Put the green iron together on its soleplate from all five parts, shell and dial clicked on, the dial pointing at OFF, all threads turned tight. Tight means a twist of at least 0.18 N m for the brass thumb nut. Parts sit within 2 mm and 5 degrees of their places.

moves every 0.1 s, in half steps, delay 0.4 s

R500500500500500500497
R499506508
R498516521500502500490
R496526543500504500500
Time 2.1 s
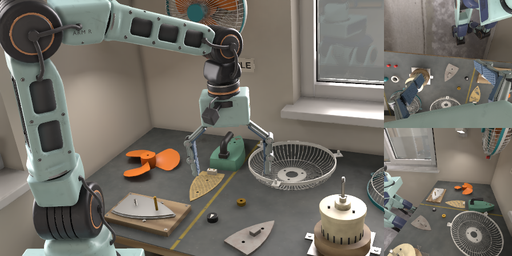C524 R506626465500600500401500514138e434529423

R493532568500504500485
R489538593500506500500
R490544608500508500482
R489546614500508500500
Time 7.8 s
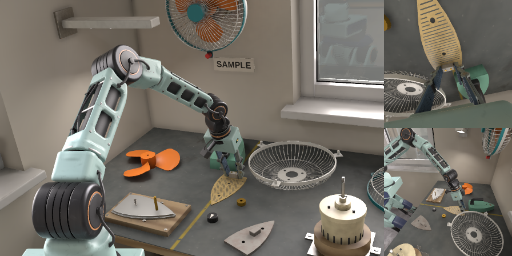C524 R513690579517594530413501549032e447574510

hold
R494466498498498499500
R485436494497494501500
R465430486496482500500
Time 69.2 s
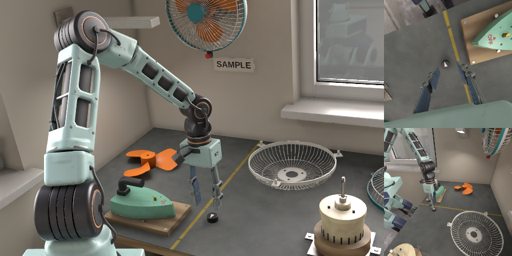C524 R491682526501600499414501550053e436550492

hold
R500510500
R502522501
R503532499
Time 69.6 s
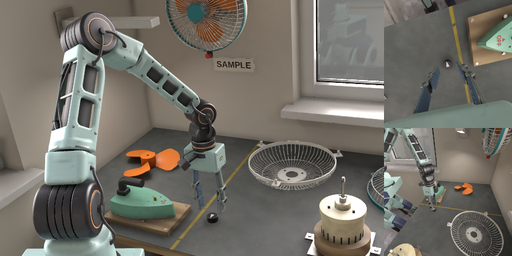C524 R493683525500600500412500547053e439551494

R501534498
R500524500500502500500
R500514500
hold
hold
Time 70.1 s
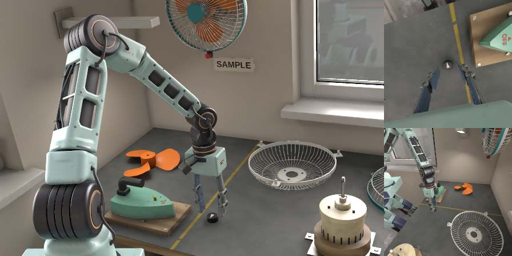C524 R493688525501600500412500547053e440553496

R500500500500500500469
hold
hold
hold
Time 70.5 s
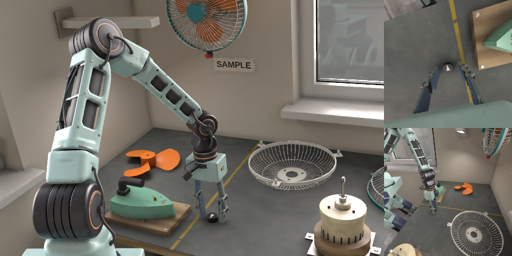C524 R493691525501600500412501548053e441555497

hold
hold
hold
hold
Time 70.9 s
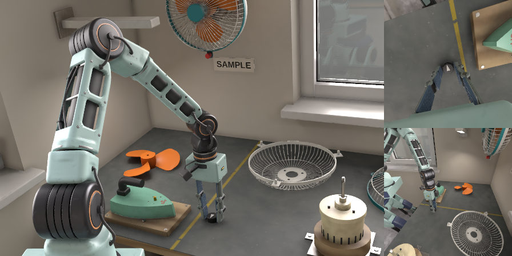C524 R493691525501600500412501548031e441555497

hold
hold
R495470502500492500500
R486438503500484500500
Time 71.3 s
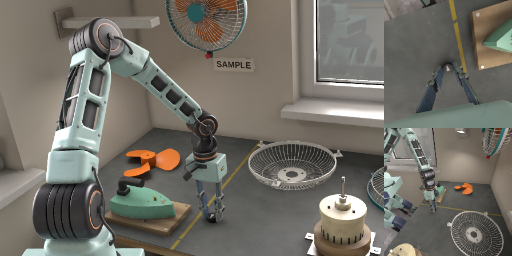C524 R493691525501600500412501548031e441555497

R470424505500468500500
R455428510498450499500
R438436514497432501500
R429446517497422501500
R427462516500416500500e476472458
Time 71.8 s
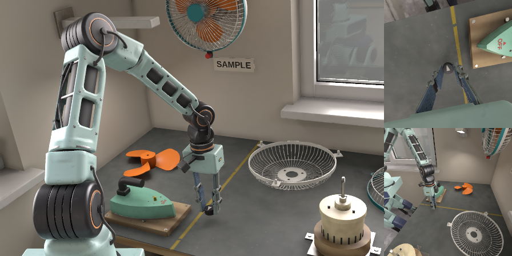C524 R491683526501600501409500540031e439551494

R422476517499414502500e479480466
R424490517499416502500e487488478
R428496519499416502500
R433504517500424500500
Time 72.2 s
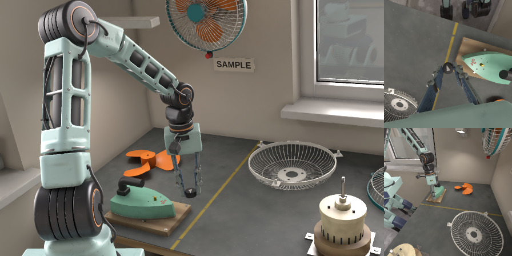C524 R477670529501600500401501488031e433542482

R443510514500436500500
R458514509501454503500
R474514505501472503500
R488508502500488500500
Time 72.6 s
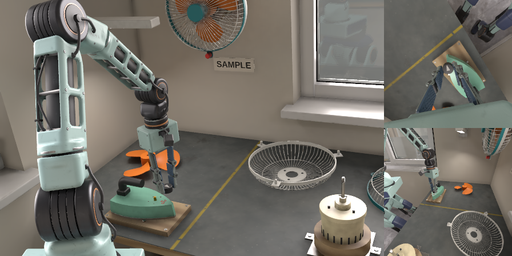C524 R461668533500600500427500431031e429539477

hold
R502498501500500500500
hold
R500500500
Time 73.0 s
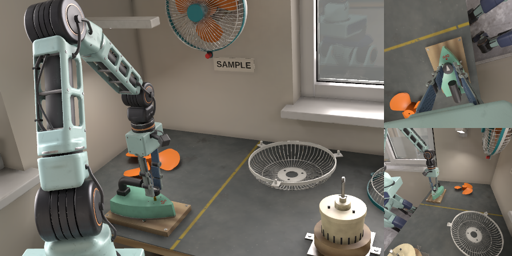C524 R453670535500600500451500413031e429539477

hold
hold
hold
R500506500
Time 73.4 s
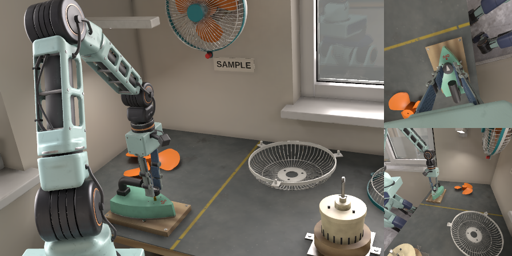C524 R453670535500600500452500412031e428539477

R498512499
R498522499
R500526500
R500526500
R500524500
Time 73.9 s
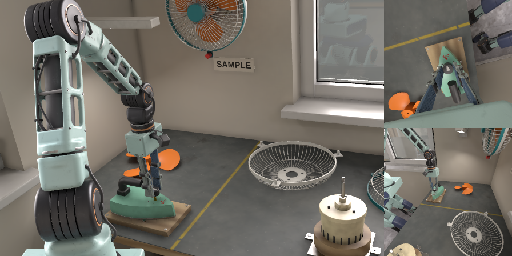C524 R453671535500600500452500412031e428539477

R500522500
R500524500
R498524499
hold
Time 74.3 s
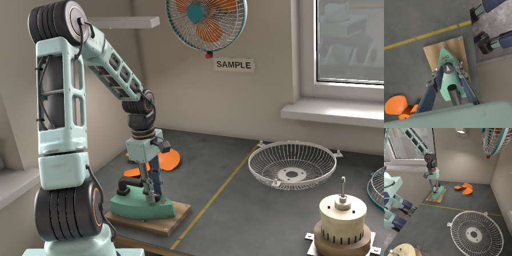C524 R453675535500600499452500412031e429541480

hold
hold
R500514500
R500506500
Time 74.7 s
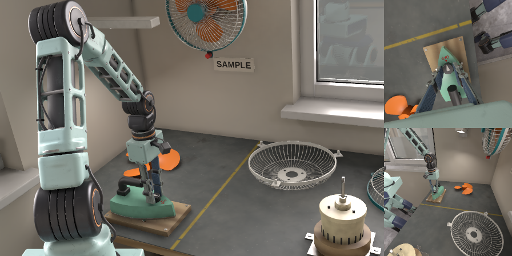C524 R453676534500600500452500412031e429541481

R500500500
R500496500
hold
hold
hold
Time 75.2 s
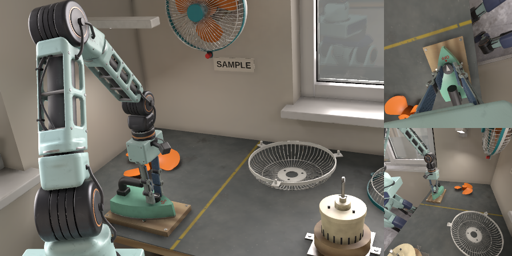C524 R453676534500600500452500412031e429541480

R500494500499500502512
hold
hold
R500500500
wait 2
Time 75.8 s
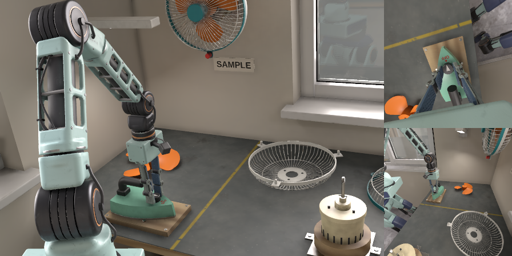C524 R453676534500600500452500412031e429541480

R500496500
R500488500
R501472498500500500505
R500454496
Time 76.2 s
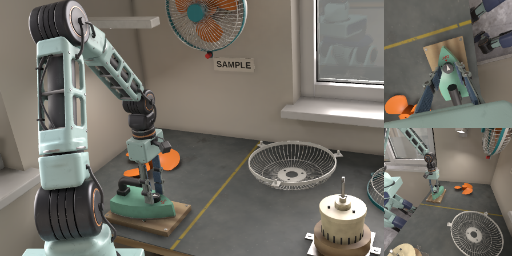C524 R453675535500600500452500412043e429541480

R498440488500500500518
R495432481
R492428476498500499525
R492428476
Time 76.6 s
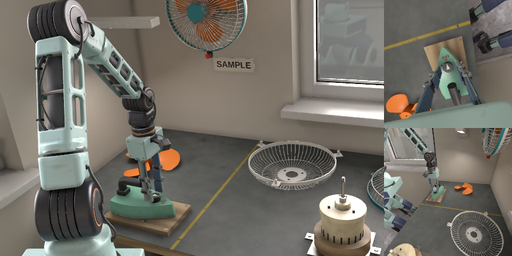C524 R453673535500600500452500412043e429539478

R495440479500500500516
R498458484500500500500
R497478490
R499492497
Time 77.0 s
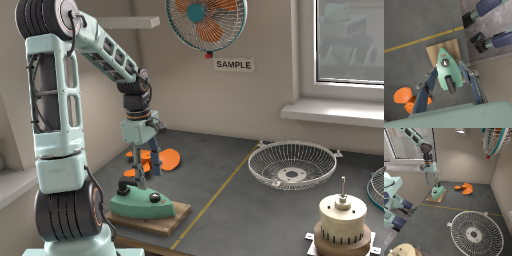C524 R452658531500600500452500412069e429534466

hold
hold
hold
hold
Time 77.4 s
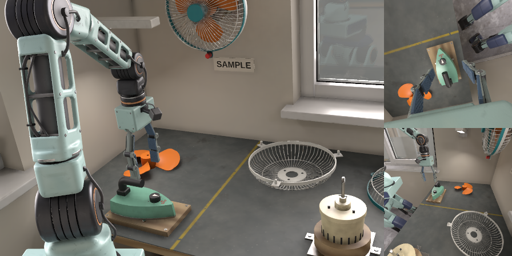C524 R451648528500600501451500413085e429531457

hold
hold
hold
hold
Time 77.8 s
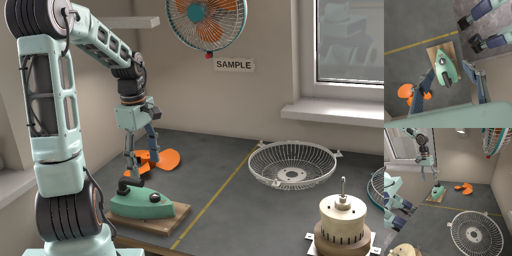C524 R451648527500600500452500413085e429531457

hold
hold
hold
hold
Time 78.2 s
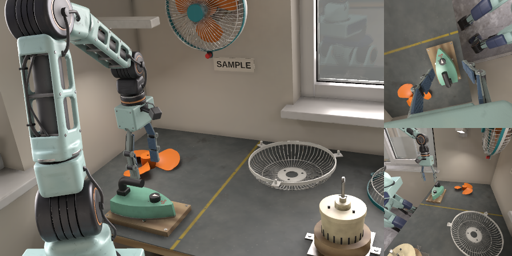C524 R451648527500600500452500413085e429531457

done
